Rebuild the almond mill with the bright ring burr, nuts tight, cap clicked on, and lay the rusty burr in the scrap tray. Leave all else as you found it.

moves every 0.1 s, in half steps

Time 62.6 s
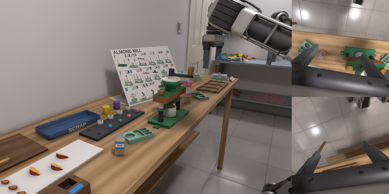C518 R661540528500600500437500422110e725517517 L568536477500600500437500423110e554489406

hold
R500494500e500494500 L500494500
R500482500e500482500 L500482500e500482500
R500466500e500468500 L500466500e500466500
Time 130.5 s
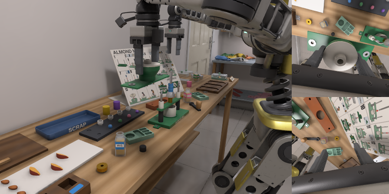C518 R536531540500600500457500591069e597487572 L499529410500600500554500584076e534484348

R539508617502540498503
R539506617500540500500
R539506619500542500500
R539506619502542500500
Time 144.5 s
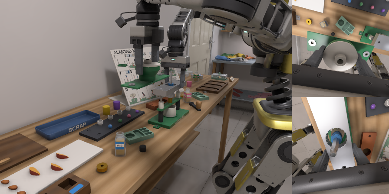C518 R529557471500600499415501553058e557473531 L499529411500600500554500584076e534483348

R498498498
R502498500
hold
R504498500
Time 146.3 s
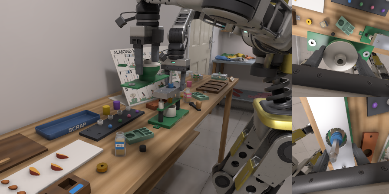C518 R529561471500600499416501554058e556475531 L499529410500600500554500584076e534483348

R500522498e493506489
R502512498
hold
R500496500
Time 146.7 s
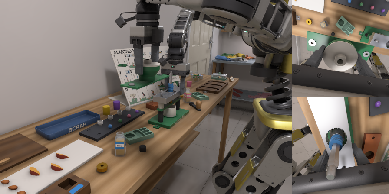C518 R529564471500600500416500554058e555476529 L499529410500600500554500584076e534483348

hold
R500500500500500500518
L505498510
R502496500 L512498523
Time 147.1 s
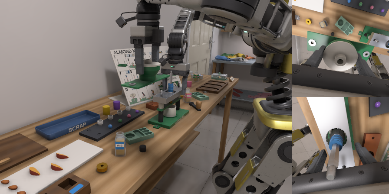C518 R529564471500600500416500554076e555476529 L500529412500600500554500584076e533483348

R502480500 L522498544
R502462502 L530496562
R503448514500502500500 L537494577
R509446531500506500493 L542496587
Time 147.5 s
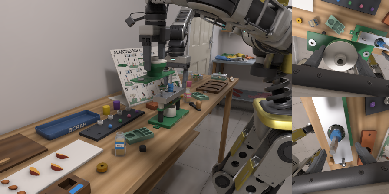C518 R529555473500600500416500555076e558472531 L506528426500600500554500584076e528481356

R518472561500510500500 L544496590
R527508592500516500487 L544496590e475472573
R532526610500520500500 L542496591
R534528611500520500489e566508580 L542496589
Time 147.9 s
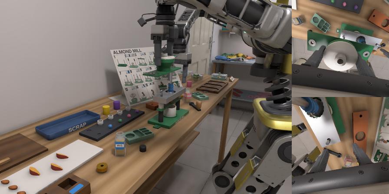C518 R535556493500600499424500565056e568471546 L515528445500600499554501584076e522475371

R534528611500520500500 L542496589
R534528609500520500494e578536579 L540500585
R534528611500520498500e588562584 L534518569
R534530611502520498495e593564574 L525538550
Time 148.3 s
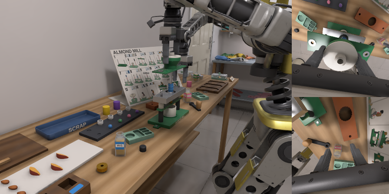C518 R542563517500600499434501575045e585479564 L523530462500600500554500584076e519473389

R532534608502520500500e594562558 L512556525
R529540598502518500500e584558542 L503562508
R518558567500512500500 L500550500
R509574531500506500500e509542507 L500532498
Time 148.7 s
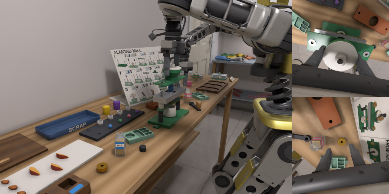C518 R547571533500600499442501582045e601491574 L524541464500600500554500584076e517478393

R503570510e494540503 L500514498
R500552502e492530501
R500526498
R500508498
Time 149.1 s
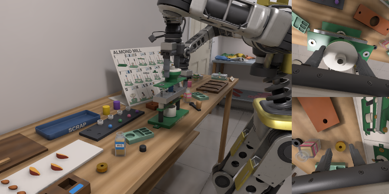C518 R547583535500600499443501582045e600497574 L524543464500600500554500584076e517479393

hold
hold
L500508500
L500516500
L500520500
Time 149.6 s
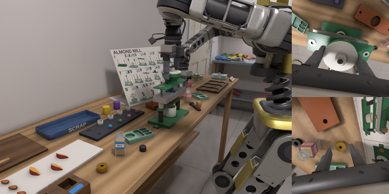C518 R547583535500600499443501582045e600497574 L524545464500600500554500584076e517480393

L500514500
L500508500
hold
hold
hold
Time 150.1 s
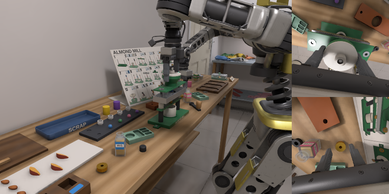C518 R547583535500600499443501582045e600497574 L524547464500600500554500584076e516481393

L500508500502498500500
L500518502502498502500
L500520500
L500514500
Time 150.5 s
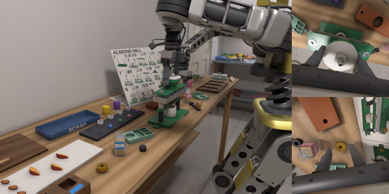C518 R547583535500600499443501582045e600497574 L524551464499600501553500585076e516482393

L500506500
hold
hold
L496500498
L494498499
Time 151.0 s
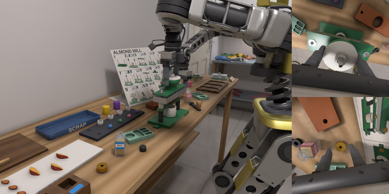C518 R547583535500600499443501582045e600497574 L524551464500600501554499584076e516483393

hold
hold
L498498500
L500498500
L502498502
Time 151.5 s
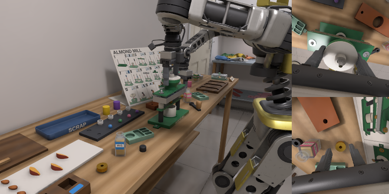C518 R547583534500600499443501582045e600497574 L524551464499600501554499584076e516483393

L504498502
L504498502
L504500502
hold
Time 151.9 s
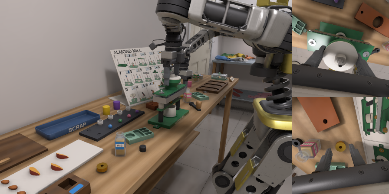C518 R547583534500600499443501582045e600497574 L524551464499600501553500585076e516482393

hold
L500498500
L498498500
L498500500
L498502500
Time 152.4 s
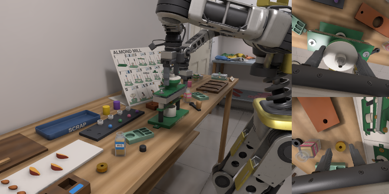C518 R547583535500600499443501582045e600497574 L524551464499600501553500585076e516482393

hold
hold
hold
L500504500
L500508500
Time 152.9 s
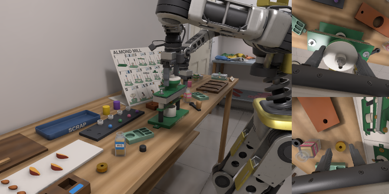C518 R547583535500600499443501582045e600497574 L524552464499600501553500585076e516483393

L500508500
hold
hold
hold
L498500500500500500514
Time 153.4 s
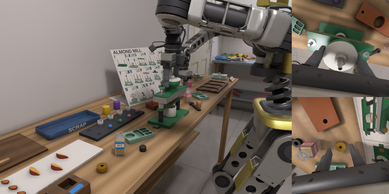C518 R547583535500600499443501582045e600497574 L524553464499600501553500585076e516483394

hold
hold
hold
L502496500
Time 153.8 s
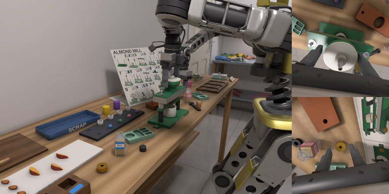C518 R547583535500600499443501582045e600497574 L524553464499600501553500585090e516483394

L502480500
L500460500
L500436500
L498422496500498500497
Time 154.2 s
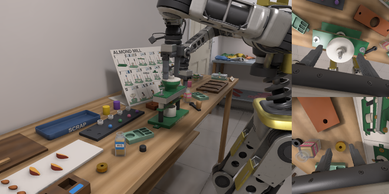C518 R547583535500600499443501582045e600497574 L524542464499600501553500585090e516480393

L488428481500488500500
L476448462500478500500
L460486437500464498496e512490437
L446522419500452498491
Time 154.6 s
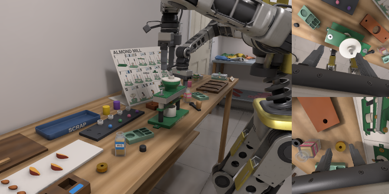C518 R547583535500600499443501582045e600497574 L518535454499600501535499594078e519475384

L441542407500446500500
L441546405500444500494
L441546405500444500500
L439546405498444500495
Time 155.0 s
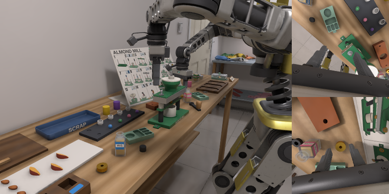C518 R547583535500600499443501582045e600497574 L505544433499600501494499600067e523481365

L439544405498446500500
L439544405500446500495
L441544405500444500500e527524449
L441544407500444500495e524520460
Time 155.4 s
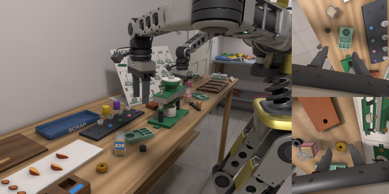C518 R547583534500600499443501582045e600497574 L492554413500600501454499589057e529487353

L439544407498446500500e521518468
L439544405498446500494
L441544407500444500500
L441544407500444500495
